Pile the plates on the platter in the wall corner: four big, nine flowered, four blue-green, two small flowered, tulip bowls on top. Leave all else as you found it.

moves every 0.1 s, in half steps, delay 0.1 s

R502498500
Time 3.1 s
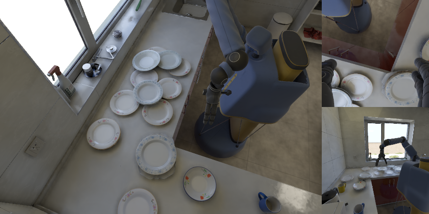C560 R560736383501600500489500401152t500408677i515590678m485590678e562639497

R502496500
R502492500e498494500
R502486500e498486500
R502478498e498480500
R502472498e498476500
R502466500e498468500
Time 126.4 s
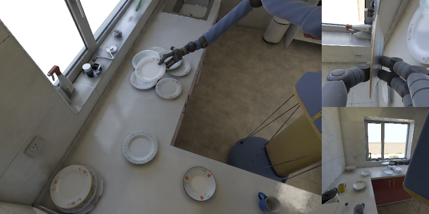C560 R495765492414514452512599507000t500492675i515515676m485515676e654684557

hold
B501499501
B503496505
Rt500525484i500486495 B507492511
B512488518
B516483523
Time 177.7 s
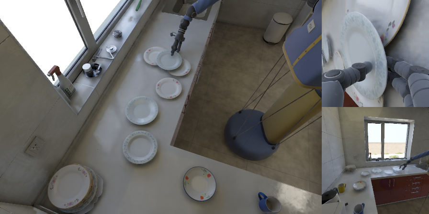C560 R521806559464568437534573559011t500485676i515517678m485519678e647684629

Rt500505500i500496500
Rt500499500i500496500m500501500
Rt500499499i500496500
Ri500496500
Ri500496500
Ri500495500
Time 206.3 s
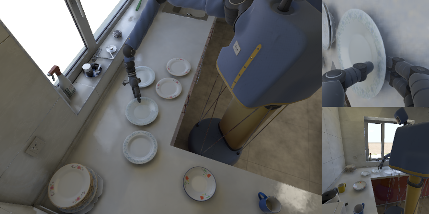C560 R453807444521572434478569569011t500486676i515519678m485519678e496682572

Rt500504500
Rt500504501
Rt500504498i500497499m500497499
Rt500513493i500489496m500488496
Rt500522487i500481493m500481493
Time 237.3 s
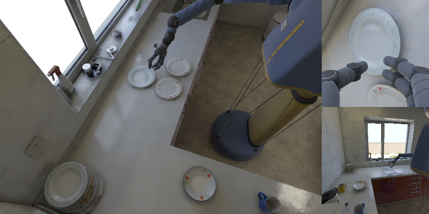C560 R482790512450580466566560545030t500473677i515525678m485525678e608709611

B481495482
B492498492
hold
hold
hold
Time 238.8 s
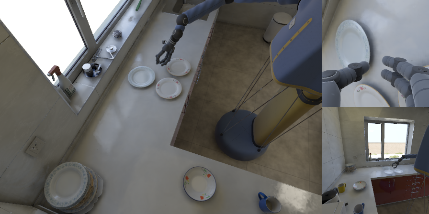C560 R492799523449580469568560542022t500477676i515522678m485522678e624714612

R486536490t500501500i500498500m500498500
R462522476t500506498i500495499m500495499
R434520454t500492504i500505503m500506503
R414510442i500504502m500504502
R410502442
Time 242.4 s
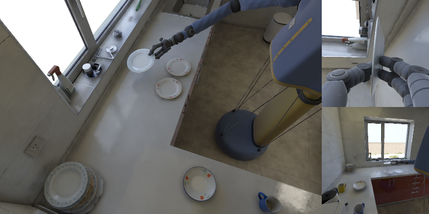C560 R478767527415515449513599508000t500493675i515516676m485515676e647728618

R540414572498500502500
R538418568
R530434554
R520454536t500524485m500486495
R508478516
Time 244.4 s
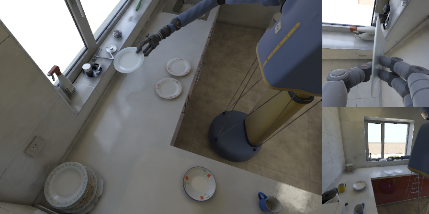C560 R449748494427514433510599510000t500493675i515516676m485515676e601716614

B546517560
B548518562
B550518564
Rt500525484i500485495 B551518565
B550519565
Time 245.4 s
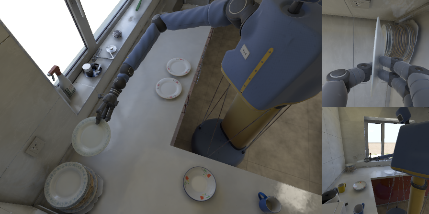C560 R406748357465514407505599513000t500493675i515516676m485515676e488716533

B537513547
B532511542
B527509536
Rm500487496 B523508529
B517506521
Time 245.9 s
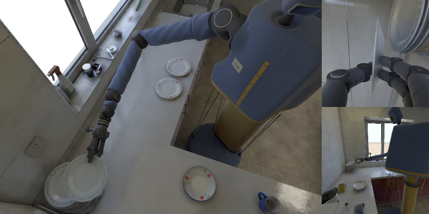C560 R407748310479514403503599514000t500493675i515516676m485515676e461716497

B511504515
B505502508
hold
hold
hold
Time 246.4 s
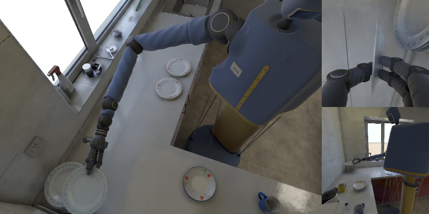C560 R408748302482514403502599514000t500493675i515516676m485516676e457716490

hold
R476498518
R448496544498502500500
R420494560
R408494560
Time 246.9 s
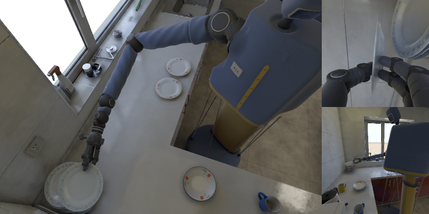C560 R400748308481514403503599514000t500493675i515516677m485516676e457714492

R400494558498502502500t500526483
R404496556498504502500
R424496544
R448494532498502500500
R476492516
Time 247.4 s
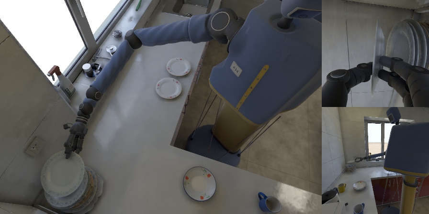C560 R375749322480514403503599514000t500493675i515516677m485516676e456709495

R494492506
hold
hold
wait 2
R504494498
R506494494
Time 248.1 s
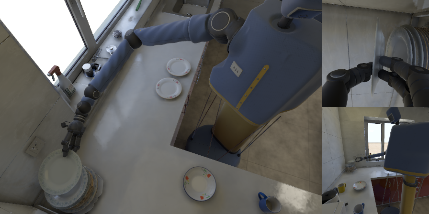C560 R373748324480514403503599514000t500493675i515516677m485516676e455709495

hold
R504494498
hold
hold
R506504482
R508514462
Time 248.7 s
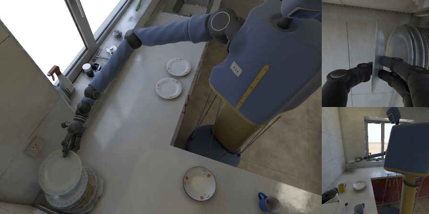C560 R373748323479514403503599514000t500493675i515516677m485516676e455709494

R508526446
R506534446
R508538462502500500500
R506532486508502498500
R504516500518502496500
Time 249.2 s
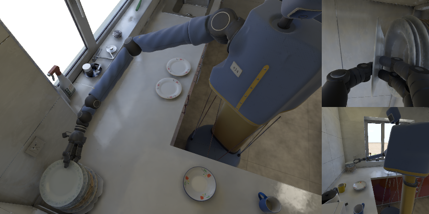C560 R374758311480516403503599516000t500493675i515516677m485516676e454714484

R506506500528500494500
R504502498534500494500
R502502496534500494500
R502502496534500492500
R502500496536500492500
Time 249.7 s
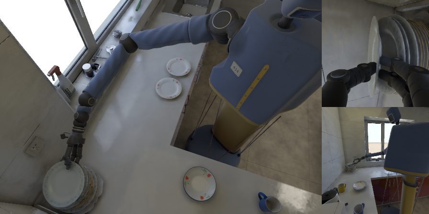C560 R374761311481543412509590542000t500495674i515516677m485515677e447701479

R502500498536500492500
R502500498536500492500
R504500496536500494500
R502500496534500494500
R502500496528500494500
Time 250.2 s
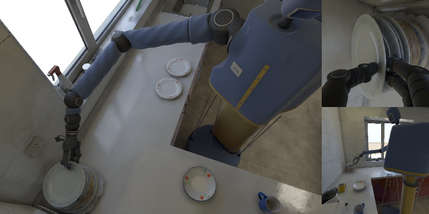C560 R374763311485570430515571568000t500496673i515517678m485516677e440689465

R502498496520500496500t500522486i500482493m500485494
R504496496510500498500
R504494498504500500500
hold
hold
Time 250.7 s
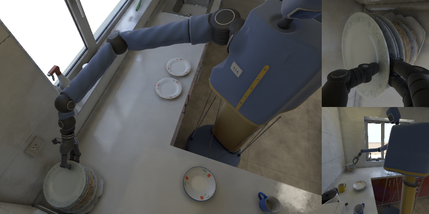C560 R374764311487578439517562577000t500497672i515517678m485517678e438685459

R502496492518500496500t500516490i500486494m500487495
R500494488534500492500t500505497i500495498m500495498
R500492482538500492500t500499500i500501500m500501500
R500496488540500492500t500497501i500501500m500501500
R502496490540500492500t500496500i500501499m500501499
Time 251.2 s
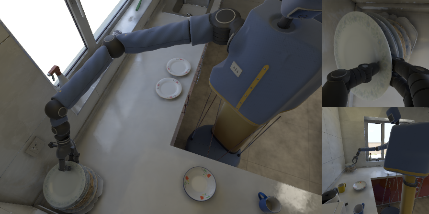C560 R374764309491588454519547586001t500497672i515520679m485520678e436678443

R504496492540500492500t500495501i500502499m500502499
R506500504542500492500t500478503i500509499m500510499e523438338
R508502514540500494500t500470504i500519499m500520499e527434346
R508498524530502496500t500460502i500523498m500523498e524452394
R508496530516502498500t500475501i500523499m500524499e510470456
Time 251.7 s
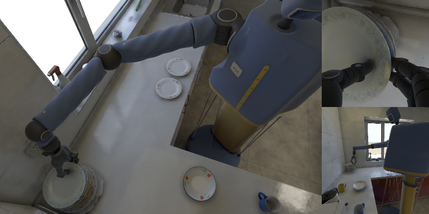C560 R374765310498599489520511597038t500472676i515532677m485532677e440660406

R506486530500500502500t500493501e492472522
R504468520486500504500t500504501i500498501m500498501e482474566
R508466512484500504500t500506500i500490501m500489501e484480562
R508478506490500502500t500503500e492492532
R506488496494500500500e496496506
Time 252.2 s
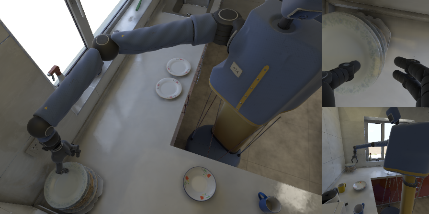C560 R375761316496599486521515597064t500458677i515545678m485545677e436654419

hold
hold
R504496502i500499500
R508494506t500504500i500496500m500496500
R524484518494500502500t500512500i500488500m500489500
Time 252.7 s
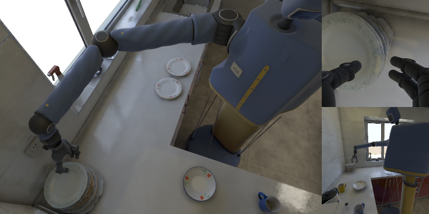C560 R375760315497599483521517596057t500460677i515539678m485539678e436652421

R542478532486498504500t500512500m500489500
R558486548480498504500t500512500i500488500m500489500e490508632
R568500556478500504500t500505500i500490500m500489500e496518642
R574514558476498504500t500505500i500496500m500496500e504532644
R578538558474498504500t500504500i500496500m500496500
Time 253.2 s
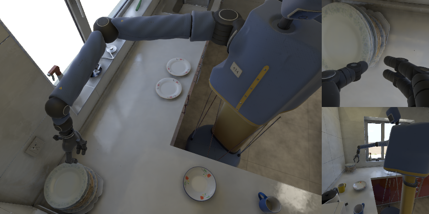C560 R388758326493595469519532593027t500474677i515523678m485524678e434655457

R578560558472498504500t500506498i500497499m500497499
R578584558474498504500t500501500i500499500m500500501
R570590554474498504500t500507498i500495499m500495499
R562600548478498502500t500499500i500501500m500501500
R552598540482498502500t500505499i500496499m500495499e530560570
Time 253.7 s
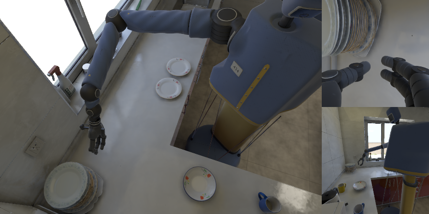C560 R406774339489586450516551584019t500479676i515521677m485522678e440668484

R540576528486500502500t500497502i500501501m500501501e522542546
R526546518490500502500
R514518508t500496501
R506508504t500498500
hold
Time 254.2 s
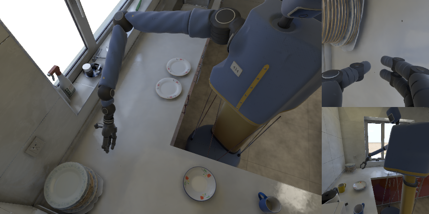C560 R414791346488580441515560579019t500479677i515520678m485520678e445678495

hold
R502496500
hold
B498501498
B492505491
B484509481
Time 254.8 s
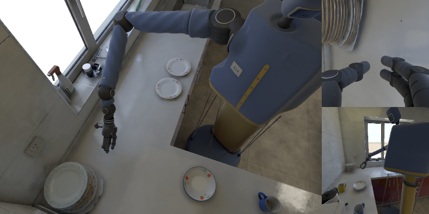C560 R414792346488580441515560579020t500478677i515520678m485521678e446678496

B476513472
B469518463
B463522455
B457525448
B452528442
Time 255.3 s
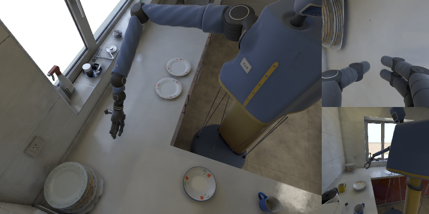C560 R425791372481580443524560576020t500478677i515520678m485521678e474677517

B447532436
B444534432
B442535429
B440536427
B440537426
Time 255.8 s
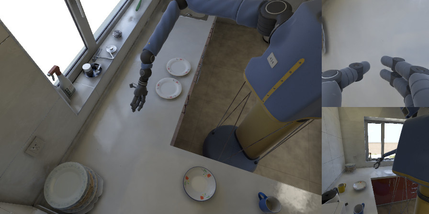C560 R460791426467580450544560567020t500478677i515520678m485521678e553678555

B441536428
B442535429
B444534433
B448532436
B452529442
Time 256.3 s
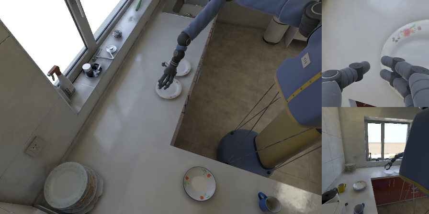C560 R507791468455580460560560553020t500478677i515520678m485521678e629678567

B457525448
B463522455
B470518464
B476513472
B484508481
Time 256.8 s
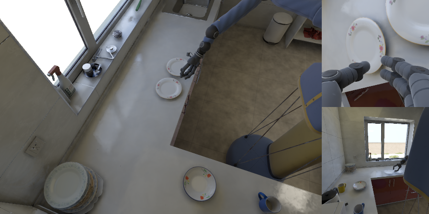C560 R542791488449580469568560542020t500478677i515520678m485521678e676678565

B492505490
hold
hold
hold
R506492498500500500500
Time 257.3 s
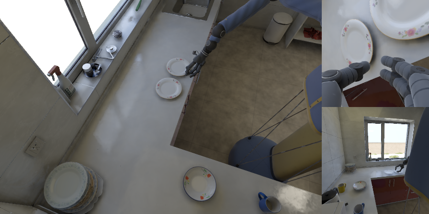C560 R548792491448580470569560540020t500478677i515520678m485521678e681678565

R506492496
hold
R500498498
hold
hold
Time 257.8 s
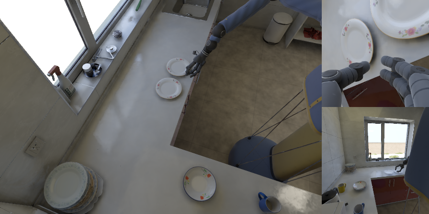C560 R548791490448580470569560540020t500478677i515520678m485521678e681678565

R500498498
R496510502
R488528506
R482548506500498500500
R478558504
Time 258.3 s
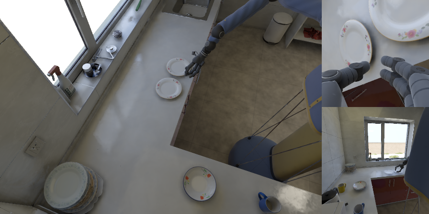C560 R546796492448580470569560540020t500478677i515520678m485521678e678681563

R484548500
R486532492
R456524470
R416520448
R390512430e390524434
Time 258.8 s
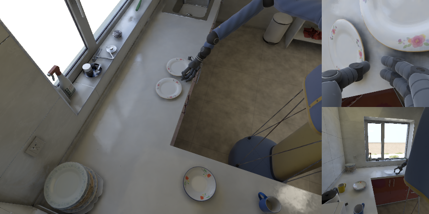C560 R539807490448580469569560541020t500478677i515520678m485521678e671686559

R388502430
R408500442i500503501
R436500458
R466500476i500504501m500503501
R486500488m500504501
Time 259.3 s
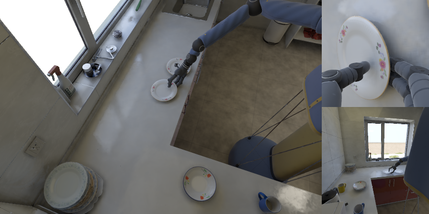C560 R513808474449580469569560541018t500478677i515519677m485519677e647691543

hold
Ri500504501
Ri500503502m500503502
Ri500503502
Rt500504500i500503501m500503501
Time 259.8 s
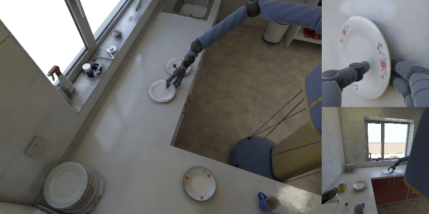C560 R512808474449580470569560541020t500478677i515520678m485520678e646691542

R502500496t500505500i500502500m500502500
R502496496t500505500m500501500
R504496498t500505500i500501500
R506498500t500505500
R508498500t500505500
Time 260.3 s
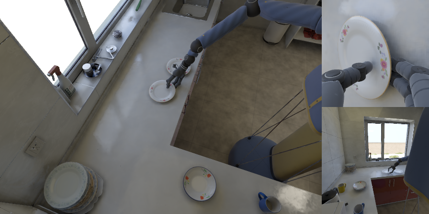C560 R512808474448580470569560541013t500485677i515521677m485520678e646691543

R510496500498500502500t500505500
R508492500492500514500t500505500
R506488502486500526500t500502499i500499500m500498500
R508484504480500534500t500509495i500492497m500491497
R510480502476500540500t500517490i500484494m500484494
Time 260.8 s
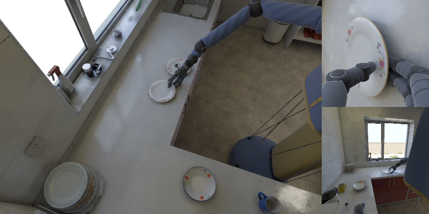C560 R513807474439571464561570536008t500491676i515521678m485521678e653694546

R510478506476500542500t500522487i500480492m500480491
R510474506476500542500t500519489i500483494m500483493
R512474504476500544500t500519489m500483493
R512470506476500542500t500520489
R514456508478500536500m500484494
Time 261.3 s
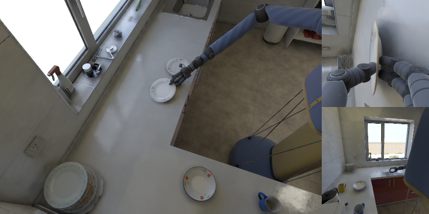C560 R515801475420536452531593519000t500494674i515515676m485515676e670708550

R514436510482500532500t500521487
R516420520488502522500e530500514
R514412538494504512500e532476526
R510412560496506508500e534462532
R510420576498506504500
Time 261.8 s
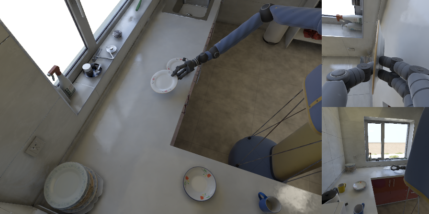C560 R519780485414515452513599508000t500493675i515515676m485515676e683707556

R508424584498506502500
R508424586498506502500
R510426584500508502500
R510424584500508504500
R512424582498506502500
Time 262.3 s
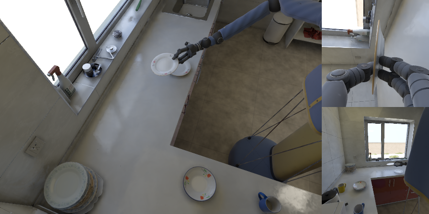C560 R521761509410515458513599507000t500493675i515515676m485515676e694695565

R512428578498506502500
R510444560500506502500t500523486i500485495m500485495
R508464538500504502500
R504480518
hold
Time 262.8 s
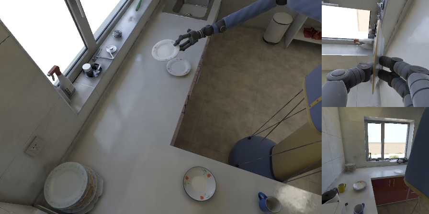C560 R523749523409515462514599506000t500493675i515515676m485515676e701688568

hold
hold
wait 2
R504494498498500504500
hold
hold
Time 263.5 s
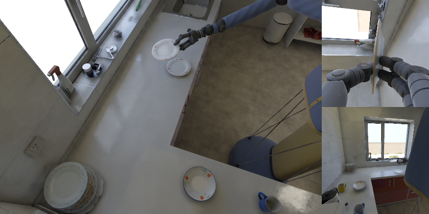C560 R523749523409514462513599505000t500493675i515516676m485515676e702688568

R502494498
hold
hold
B501499502
B505497507
B511494515
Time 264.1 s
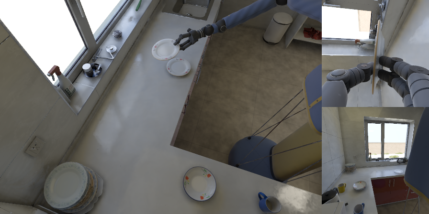C560 R522749523409514461513599505000t500493675i515516676m485515676e699688569

B517490524
B522487532
Rt500524485i500486495m500486495 B528484539
B533482546
B538479552
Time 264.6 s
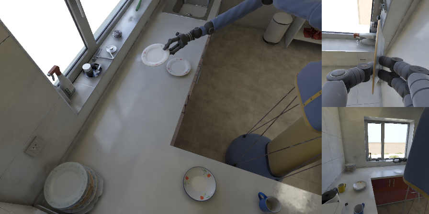C560 R496749507414514451512599506000t500493675i515516676m485515676e663688573

B542477558
B545476564
B548474568
B551473571
B553472573
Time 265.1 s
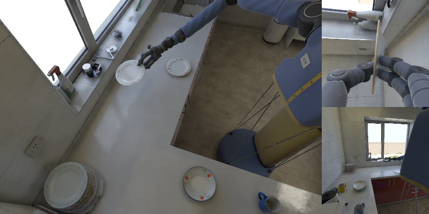C560 R450749466428514432510599509000t500493675i515516676m485515676e594688568

B554472575
R504494498500500502500 B555472576
B555472575
B553472573
B552472572
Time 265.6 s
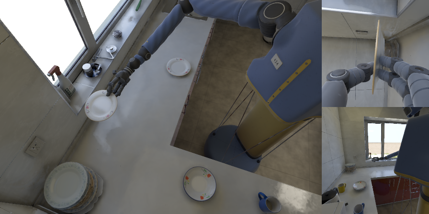C560 R409749403450514415507599512000t500493675i515516676m485515676e520688542

B550474569
B546476565
B543477560
B538479554
B534481548
